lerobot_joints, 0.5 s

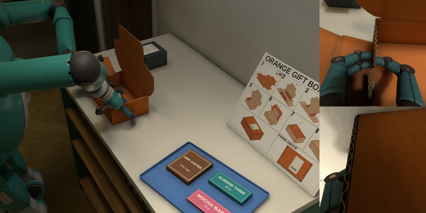R joints 105 49 -116 117 37 -51 19, 506 -103 23, 59 12 -80, -18 98 2, 19, tips 0 -18 128, 12 19 130, -12 16 129. L joints 81 47 -92 122 -154 88 25, 480 120 22, 71 10 -70, 17 -98 3, 0, tips 0 9 129, 12 -6 130, -12 -6 130. Torso joints 479. Base. Camera 239 -1287 947, 25 76 -60, 95 -32 -1
{"right_j1.pos": 105.0, "right_j2.pos": 49.0, "right_j3.pos": -116.1, "right_j4.pos": 116.8, "right_j5.pos": 36.6, "right_j6.pos": -51.4, "right_j7.pos": 19.0, "right_grip.pos": 15, "right_thumb_x.pos": 0.0, "right_thumb_y.pos": -18.3, "right_thumb_z.pos": 127.6, "right_index_x.pos": 11.5, "right_index_y.pos": 19.3, "right_index_z.pos": 130.0, "right_middle_x.pos": -11.5, "right_middle_y.pos": 16.1, "right_middle_z.pos": 128.8, "left_j1.pos": 80.8, "left_j2.pos": 46.7, "left_j3.pos": -91.6, "left_j4.pos": 122.5, "left_j5.pos": -154.4, "left_j6.pos": 87.5, "left_j7.pos": 24.7, "left_grip.pos": 0, "left_thumb_x.pos": 0.0, "left_thumb_y.pos": 8.8, "left_thumb_z.pos": 129.5, "left_index_x.pos": 11.5, "left_index_y.pos": -6.1, "left_index_z.pos": 130.0, "left_middle_x.pos": -11.5, "left_middle_y.pos": -6.3, "left_middle_z.pos": 130.2, "t1.pos": 478.8, "forward.pos": 0.0, "left.pos": 0.0, "turn_left.pos": 0.0}

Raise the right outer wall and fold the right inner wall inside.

{"right_j1.pos": 105.1, "right_j2.pos": 49.5, "right_j3.pos": -116.3, "right_j4.pos": 116.8, "right_j5.pos": 36.5, "right_j6.pos": -51.1, "right_j7.pos": 18.5, "right_grip.pos": 0, "right_thumb_x.pos": 0.0, "right_thumb_y.pos": -7.9, "right_thumb_z.pos": 123.6, "right_index_x.pos": 11.5, "right_index_y.pos": 5.5, "right_index_z.pos": 124.1, "right_middle_x.pos": -11.5, "right_middle_y.pos": 4.9, "right_middle_z.pos": 124.2, "left_j1.pos": 80.4, "left_j2.pos": 46.1, "left_j3.pos": -92.4, "left_j4.pos": 122.1, "left_j5.pos": -156.1, "left_j6.pos": 88.2, "left_j7.pos": 25.2, "left_grip.pos": 0, "left_thumb_x.pos": 0.0, "left_thumb_y.pos": -1.5, "left_thumb_z.pos": 122.7, "left_index_x.pos": 11.5, "left_index_y.pos": 4.4, "left_index_z.pos": 122.0, "left_middle_x.pos": -11.5, "left_middle_y.pos": 0.5, "left_middle_z.pos": 127.5, "t1.pos": 478.5, "forward.pos": 0.0, "left.pos": 0.0, "turn_left.pos": 0.0}
